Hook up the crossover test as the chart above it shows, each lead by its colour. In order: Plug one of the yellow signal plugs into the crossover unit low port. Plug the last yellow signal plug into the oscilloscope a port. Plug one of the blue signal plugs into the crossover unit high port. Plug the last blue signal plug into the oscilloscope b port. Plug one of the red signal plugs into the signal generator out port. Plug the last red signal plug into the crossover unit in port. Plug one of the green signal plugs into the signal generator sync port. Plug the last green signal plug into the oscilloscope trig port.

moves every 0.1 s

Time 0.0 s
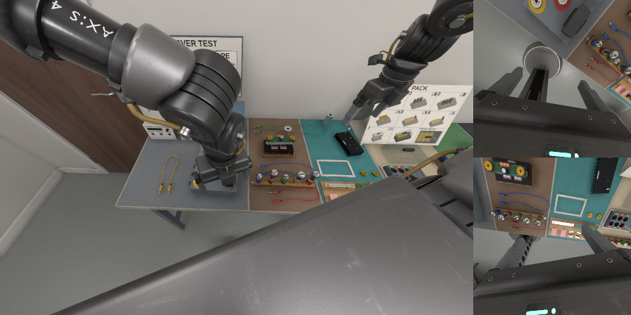C555 R597584349500600500593500536110e619484297 L491600299500600500593500536110e439495294

hold
R500497500 L500497500
R500491500e500491500 L500491500e500491500
R500483499e500483500 L500483499e500483500
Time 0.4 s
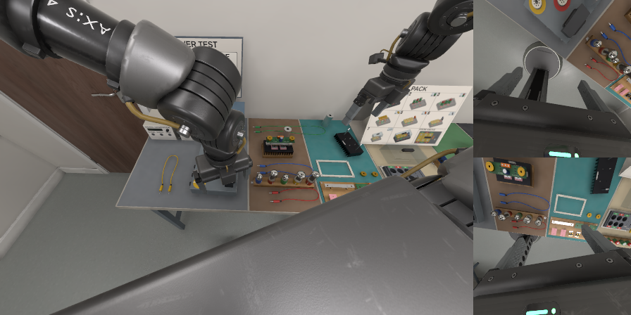C555 R597583349500600500593500536110e619485297 L491600299500600500593500536110e439496293

R499476499e500477499 L500476499e499477499
R499473499e499476498 L500473499e499476498
R500475500e499477499 L499475500e499476499
R500478500e500478500 L499479500e500478500
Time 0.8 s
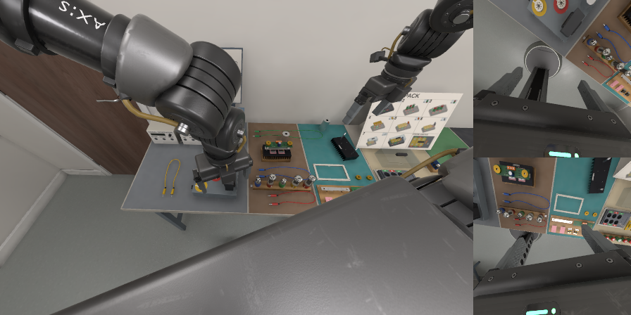C555 R597582349500600500593500536110e619484297 L491598299500600500593500536110e439495293

R500479500e500479500 L500480500e500479500
R500480500e500479500 L500480500e500480500
R500481500e501480501 L500481500e500481501
R500486500e502483504 L500486500e502484503
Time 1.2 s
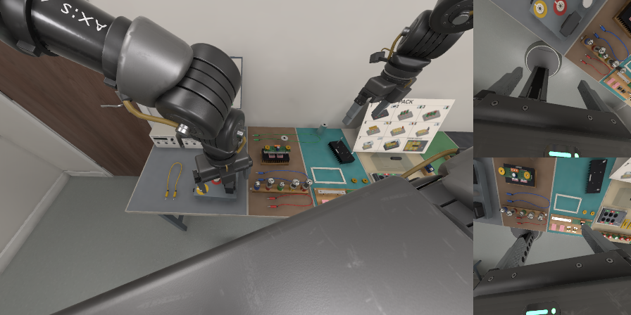C555 R597583349500600500593500536110e619484297 L491599299500600500593500536110e439496293

R499493500 L500493500
hold
hold
R500499500
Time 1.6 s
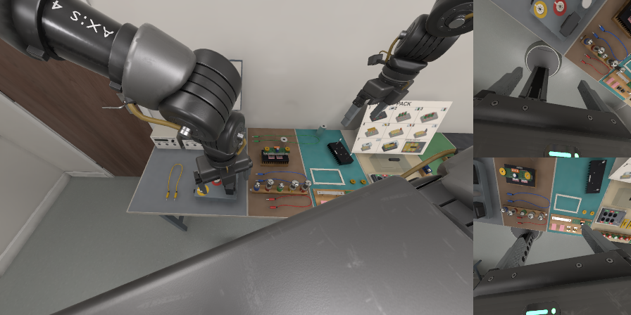C555 R597584349500600500593500536110e619484297 L491600299500600500593500536110e439495294

hold
B502500499
B511500494
B526500486
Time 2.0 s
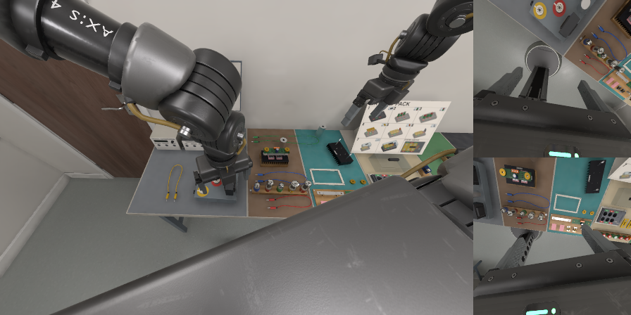C554 R597583350500600500593500536110e619484299 L491600300500600501593500536110e439495294

B539499479
B543499477
R499503507 B536499481
R500501501 B521500490
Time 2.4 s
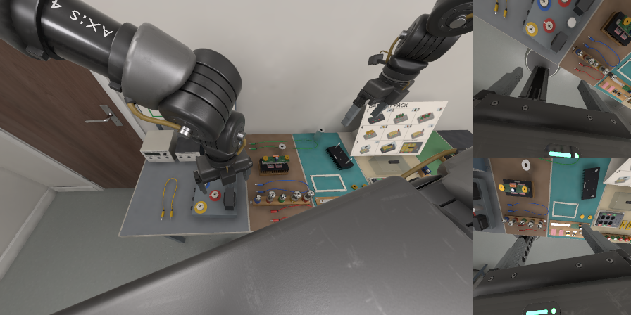C555 R597585348500600499593500536110e620484293 L492600298500600499593500536110e440495289

R502497493
hold
hold
hold
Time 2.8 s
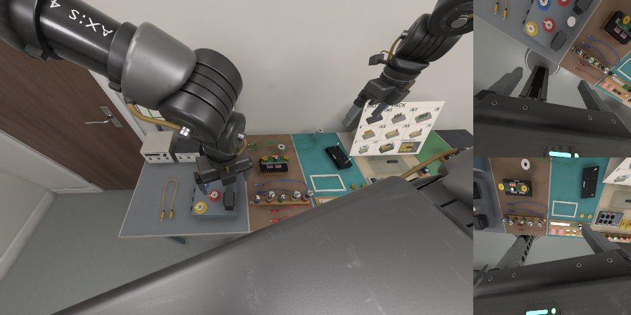C554 R597583350500600501593500536110e619484300 L491600299500600501594500535110e439495296

hold
L497503510
hold
hold
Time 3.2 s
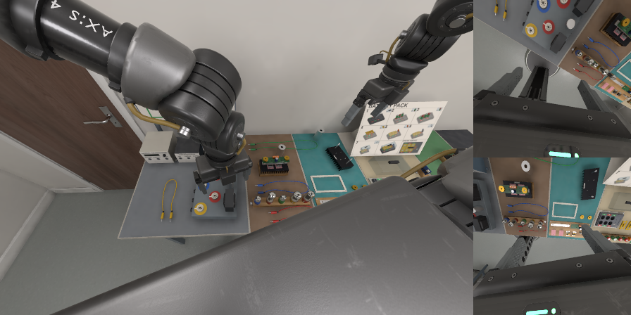C555 R597584349500600499593500536110e620484295 L491600298500600499593500536110e440495291

hold
hold
L500508500499493500488
L499519508498486499500
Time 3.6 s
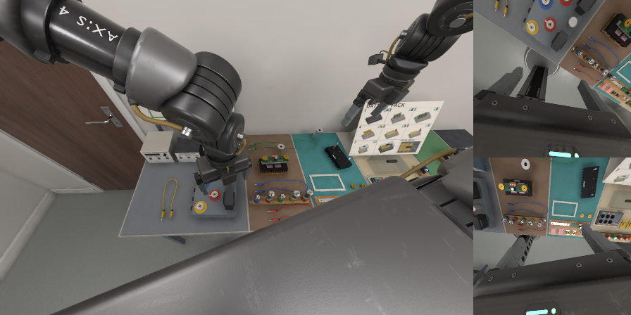C554 R597583350500600500593500536110e619484299 L491601300500600500592500539110e439497296

L498532513497478498500
L498540513497472497500
L499544510497469496500
L500544508497468496500
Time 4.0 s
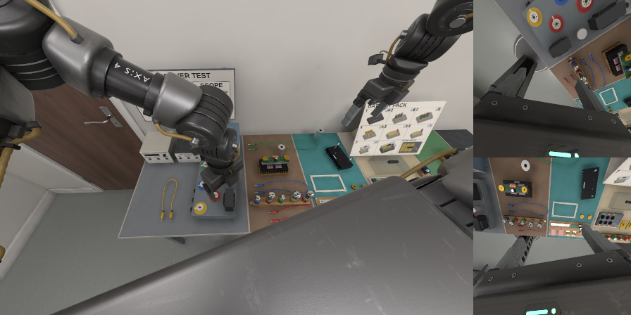C555 R597584349500600500593500536110e619484297 L491616303505600496572500570098e437511301

L500545509498468496500
L500546510498468496500
L500546511499469496500
L501546511499470496500
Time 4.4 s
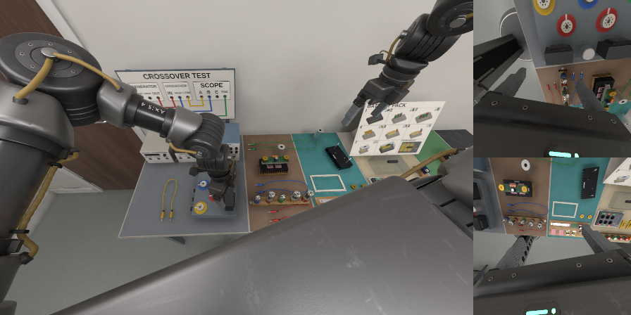C555 R597584349500600500593500536110e619484297 L491638308513599497527499596098e432531307

L501543509499474496500e489550504
L500538506500480497500e488548502
L499531503501487498500e493536500
L500523502501493499500
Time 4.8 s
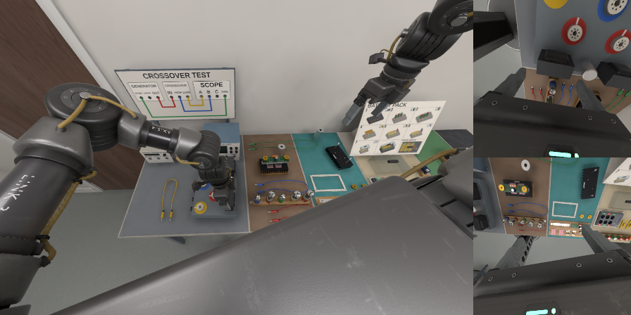C555 R597583349500600500593500536110e619484297 L491653311517599500502499600098e428549309

L500513501
hold
L500500500500500500500
hold
hold
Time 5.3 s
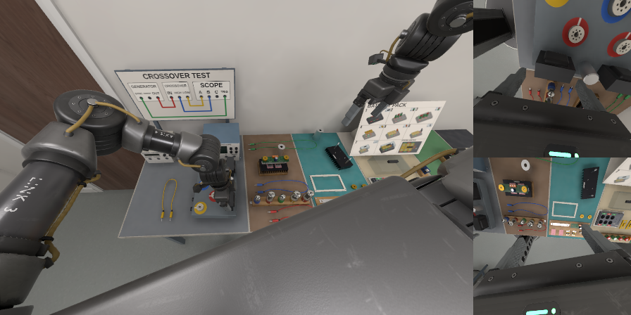C555 R597584349500600500593500536110e619484297 L491655311517598501500499600098e428552308

hold
L499499500
hold
hold
hold
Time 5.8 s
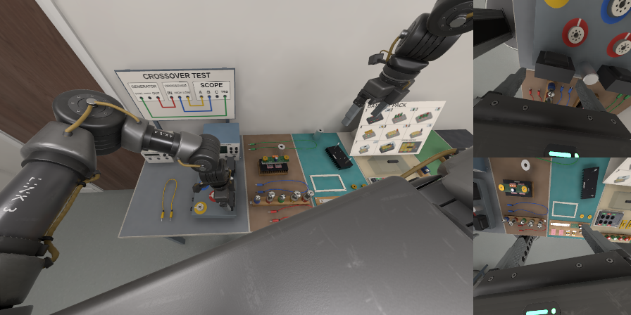C555 R597584349500600500593500536110e619484297 L491655311517598501500499600098e428552308

L499509501e498512499
L499518503e495526497
L499524502
L500523502
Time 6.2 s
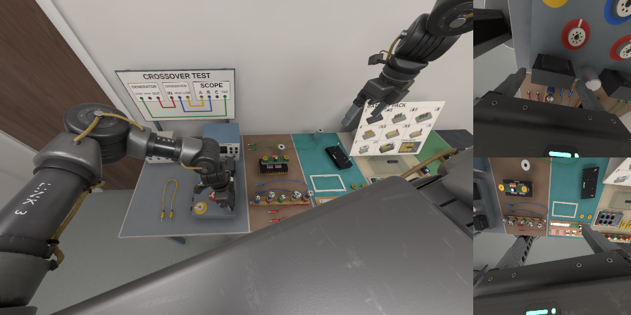C555 R597584349500600500593500536110e619484298 L491662312517598500500500600098e427560308

L500518501
L500511500501500500466
hold
L500501499
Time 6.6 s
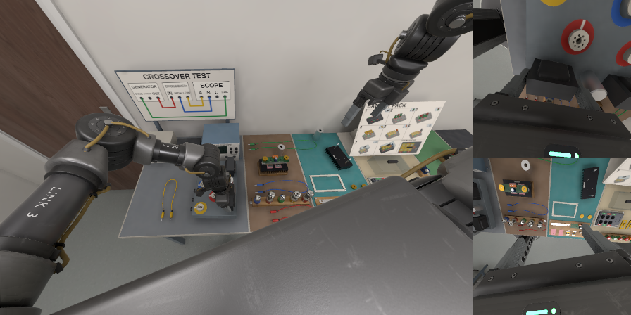C555 R597584349500600500593500536110e619484297 L491667312517598501500499600080e428564307

hold
hold
hold
L501500496
L501500492
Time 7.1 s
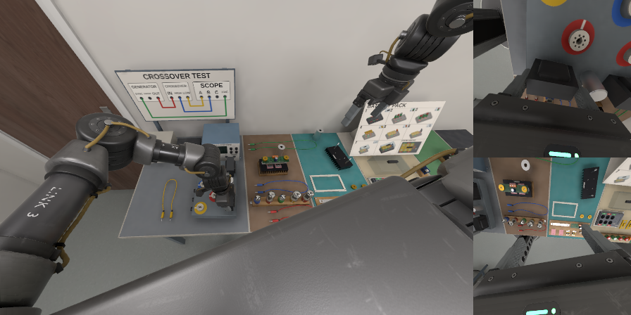C555 R597584349500600500593500536110e619484297 L491667312517599501500499600080e428564307

L502500489
L502500485
L503500483
L502500482
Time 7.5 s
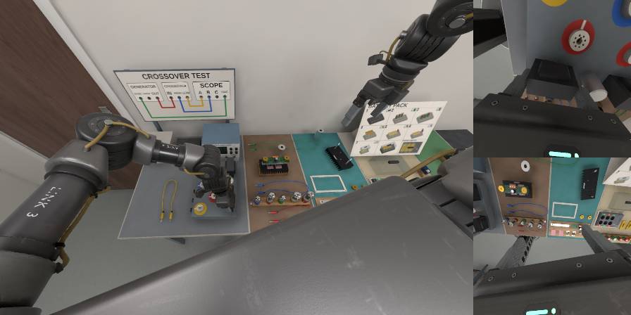C555 R597584349500600499593500536110e619484295 L491667310517599501500499600080e428564305

L502500480500502499500
L502500479
L502500477
L502500476
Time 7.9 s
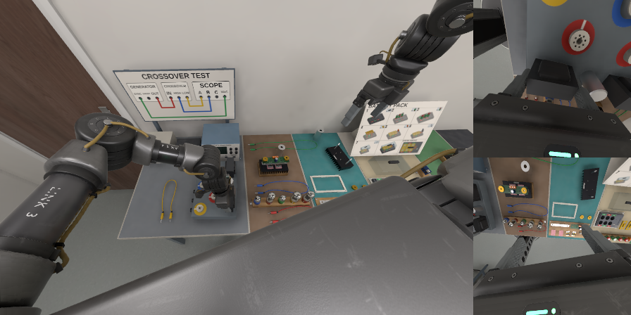C555 R597585349500600499593501536110e619484295 L491667309517599501500499600080e427564304

L502500475
R499496492 L502500474501503500500
L502500474
L502500474
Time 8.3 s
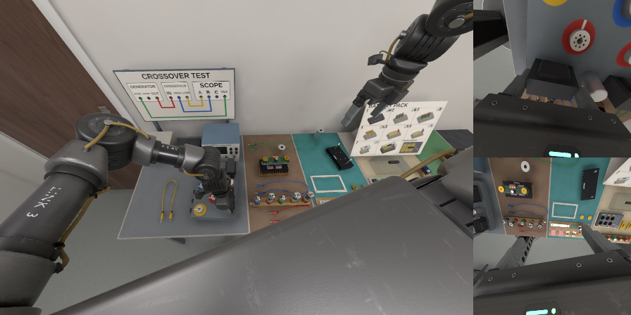C555 R597585349500600499593501536110e619484295 L491667308517599500501499600080e427564304

R500496491 L502499474
L502499474501502499500
L502499474501502499500
R499496491 L502499474501502499500
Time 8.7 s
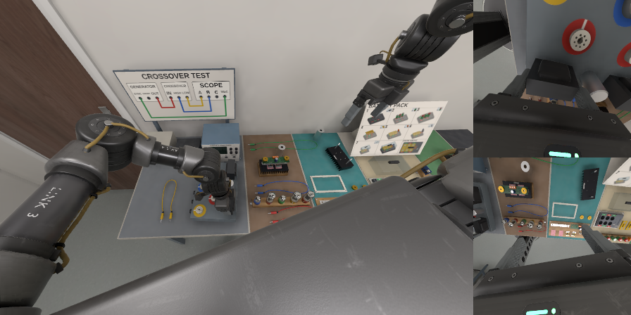C555 R597585349500600499593501536110e619484295 L491667306517599500503499600080e427565304

L502498474
L502498474
L502498474501502500500
L502498474
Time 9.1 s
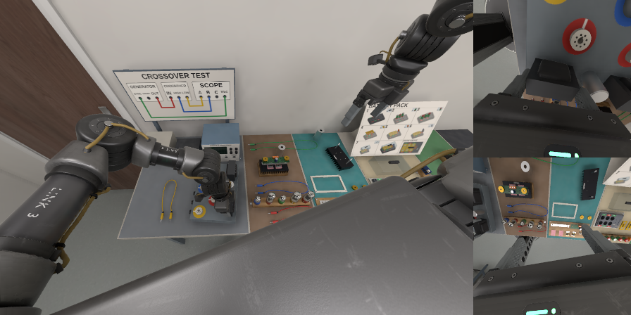C555 R597585349500600499593501536110e619484295 L491667304517599500505500600080e427565304

L502498474
L502497474501501499500
L502497474501501499500
L502497474
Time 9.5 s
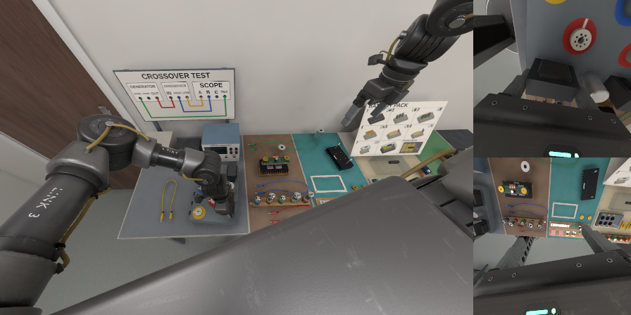C555 R597585349500600499593501536110e619484295 L491668303517599499506500600080e427565304

L502497475
L502497475501501499500
L502497475
L502497475e498509498
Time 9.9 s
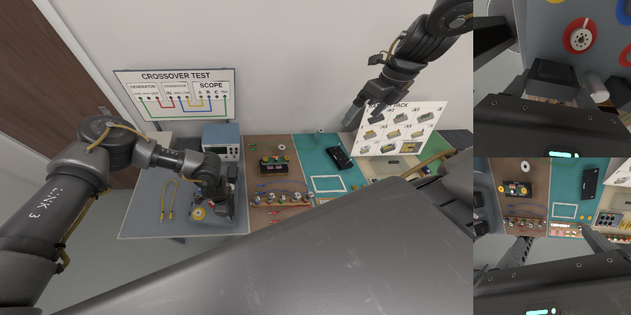C555 R597585349500600499593501536110e619484295 L491668301517599499508500600080e427565304

L502496475e496512497
L502496475501500500500e496512497
L502496476501500500500e499508498
L502496476e500504499
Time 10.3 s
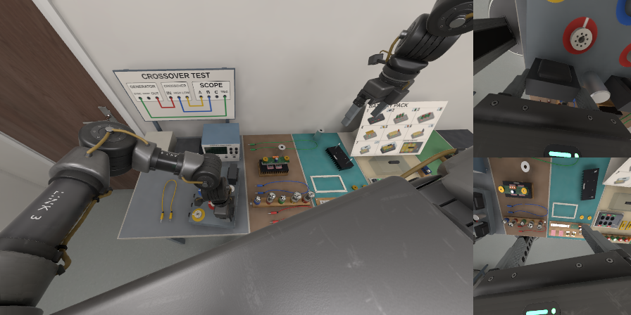C555 R597585349500600499593500536110e619484295 L491668299517599499509500600080e426569303

L502496476501500499500e500501500
L502496476e501501500
L502496476501500499500e501504499
L502495476
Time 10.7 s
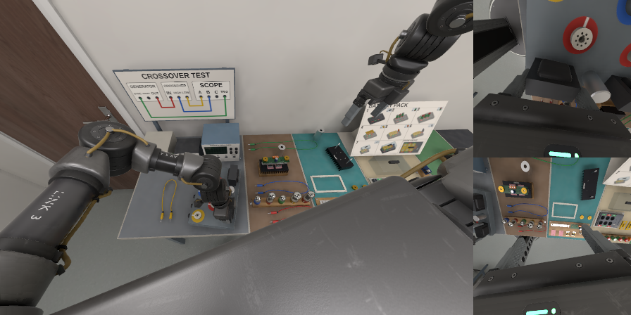C555 R597585349500600499593501536110e619484295 L491668298517599498510500599080e426569303

hold
hold
hold
hold
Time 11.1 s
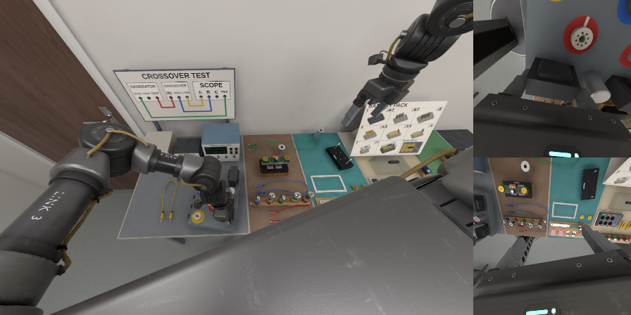C555 R597584349500600499593500536110e619484295 L491668297517598498511500599080e426569303

L501495491
L501495498
L501495500
hold
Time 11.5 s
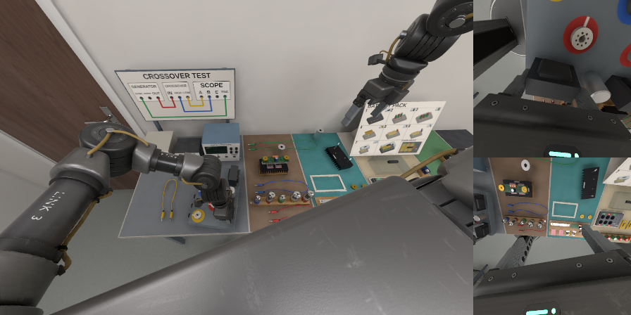C555 R597584349500600500593500536110e619484297 L491668299517598498511500599080e426570305

hold
hold
L501495500501499500518
hold
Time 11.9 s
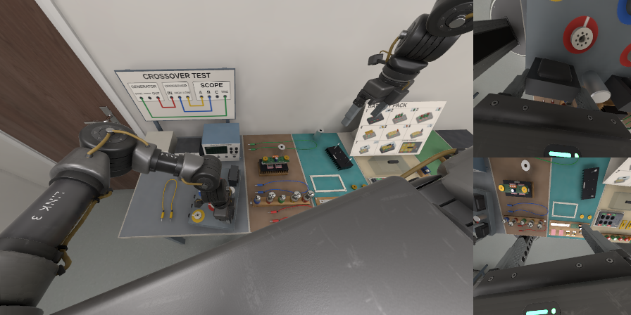C555 R597584349500600500593500536110e619484297 L492668299517598498511500599080e426570305

L501495500
L500497500501499500500
hold
hold
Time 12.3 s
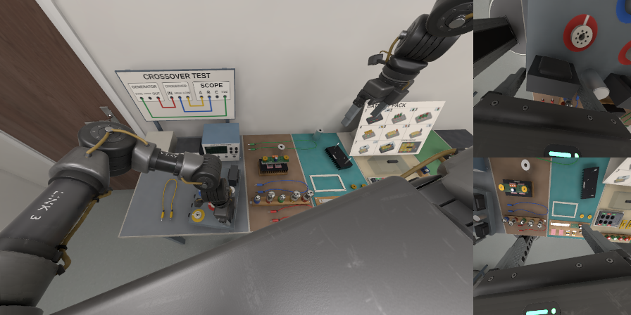C555 R597584349500600500593500536110e619484298 L492667300518598499510499599098e426569306

L499498500
L497487499500499500500
L494474499500496501500
L483466500500488504500
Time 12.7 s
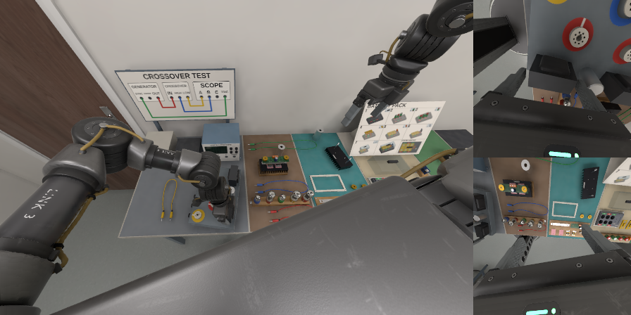C555 R597584349500600500593500536110e619484297 L491664299518598499509499600098e425565306

L471466502499479507500
L460478503498472508500
L456492503497469509500
L454504503496468509500
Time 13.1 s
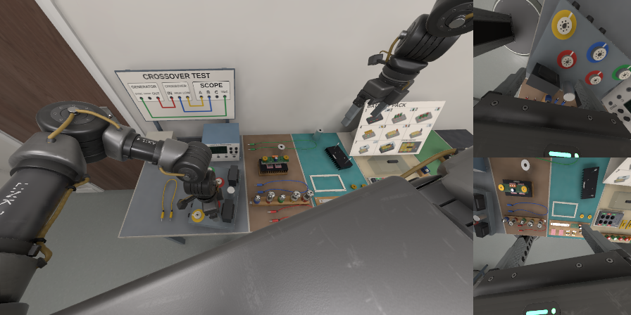C555 R597584349500600500593500536110e619484298 L476653300506600501472500596098e417557306

L455509503496468509460
L455513502495468508460e478503494
L456515501494469508460
L456517501493469507460
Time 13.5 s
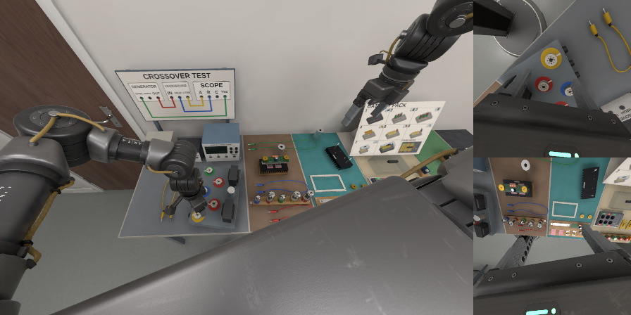C555 R597584349500600500593500536110e619484297 L458657301495600494432501573073e408558304

L456518500493469507460
L456517500492469506468
L456516500491470505500
L457518499491470504500
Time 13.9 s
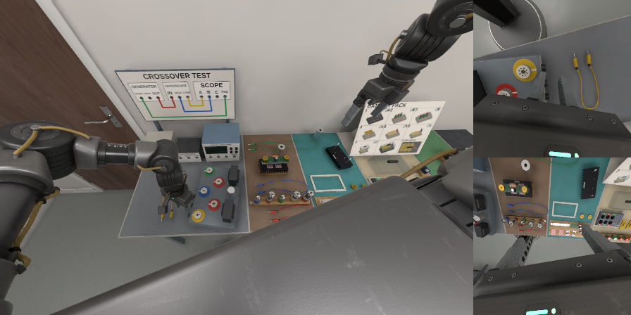C555 R597584349500600500593500536110e619484297 L440664301493598480407501537026e397563298

L459520499491470503500
L465523500492474502500
L472525500494480501500
L483525500496488500500
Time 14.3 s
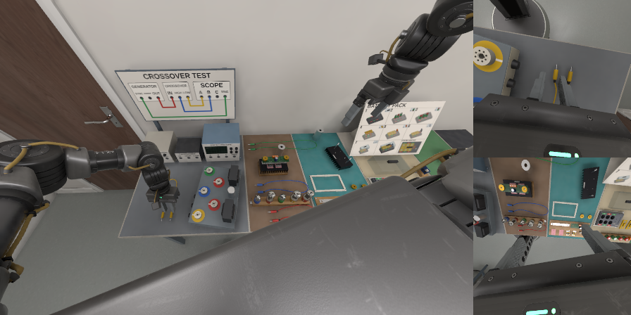C555 R597584349500600500593500536110e620484297 L425674300500594467400500500026e389571292

L492521500498494500500
L498513501
L500505500
hold
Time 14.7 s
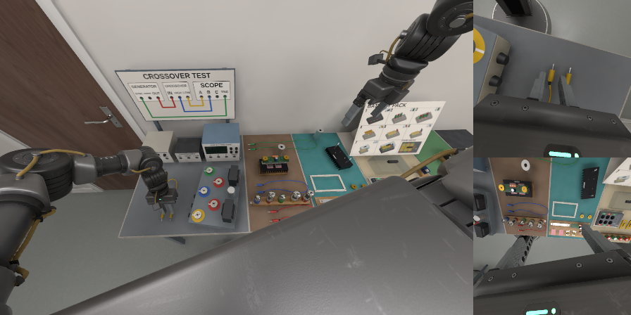C555 R597584349500600500593500536110e619484297 L422680301502594465400500494026e390575291

hold
L500508500
L501515500
L501518500
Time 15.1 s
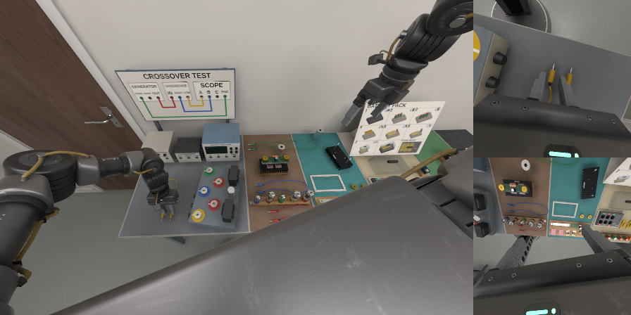C555 R597584349500600500593500536110e619484298 L423683301502594465400500494026e391577291

L500515501
L500511501
L501507500
hold
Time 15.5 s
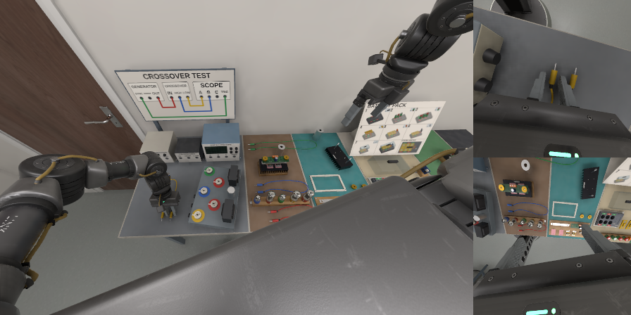C555 R597584349500600500593500536110e619484297 L423688301502594465400500494026e393581291

L500501500
hold
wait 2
L500501500500501500474
hold
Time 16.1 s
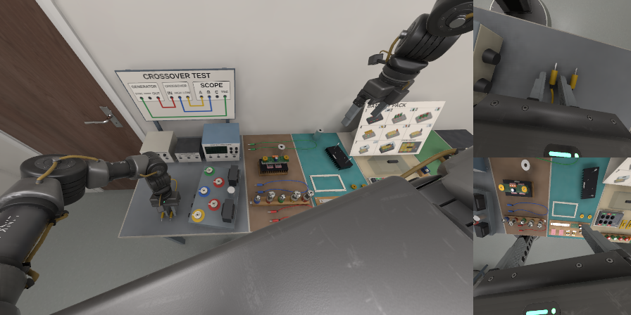C555 R597584349500600500593500536110e619484298 L423688301502594465400500495019e394581291

hold
hold
hold
hold
L500490503500495500500
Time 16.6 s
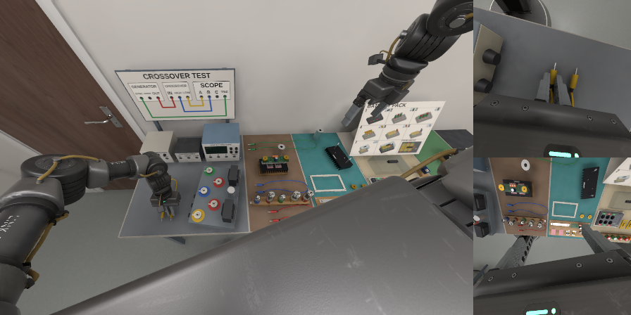C555 R597584349500600500593500536110e619484298 L423688301502594465400500495011e394581291

L501479507500489500500
L503473516501479499500
L505474521501470499500
L506477525500466500500
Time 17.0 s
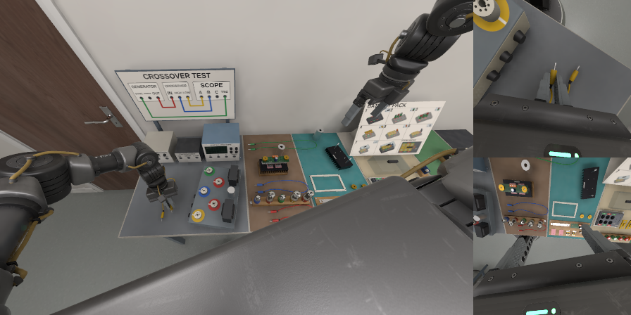C555 R597584349500600500593500536110e619484298 L424677308514594469408501462011e388576290

L506481525500464500500
L507486525500465499500e488497492
L507487525501464499500
L508488525500464499500
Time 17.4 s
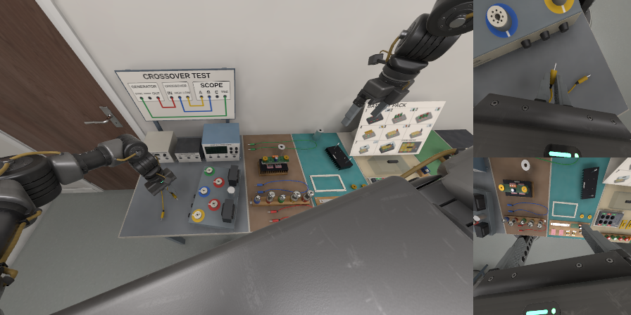C555 R597584349500600500593500536110e619484297 L427671318528594480438501421011e383575287

L508489523500465500500
L509490523500465500500
L509491522500464499500
L509491522500464499500
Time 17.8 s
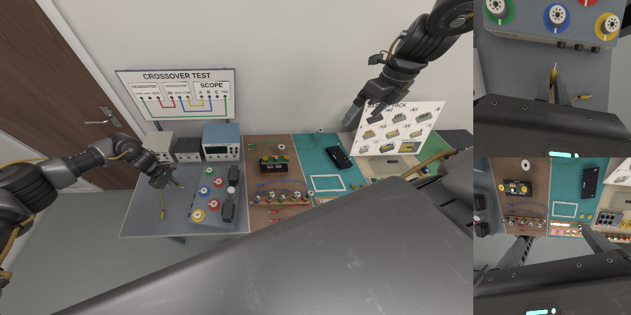C555 R597584349500600500593500536110e619484297 L431667328535594496485501401011e379578283

L508491521500464500500
L509490521500464500500
L509490521501465500500
L509489522501464500500
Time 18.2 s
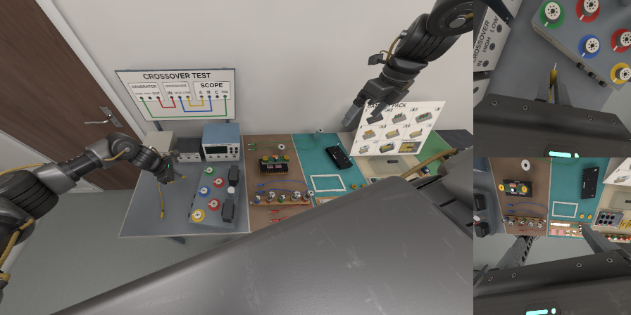C555 R597584349500600500593500536110e619484298 L434663337532594514536502407011e378581280

L509489521500464499500e505504502
L509490521500464499500e508502506
L509490521500464500500
L510490521500465500500
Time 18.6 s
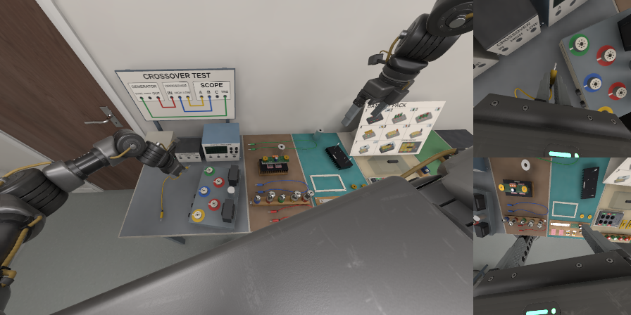C555 R597584349500600500593500536110e619484298 L438659346522594528577501436011e381583282

L509490522500465499500
L510491523500464499500
L509494523500465500500
L508498523500469500500
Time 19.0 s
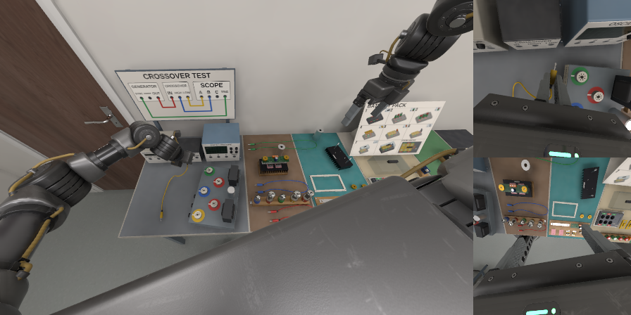C555 R597584349500600500593500536110e619484298 L442656356506593535598500482011e392584289

L506503522500474500500
L504509519500482500500
L502512515501490500500
L500508508501496500500
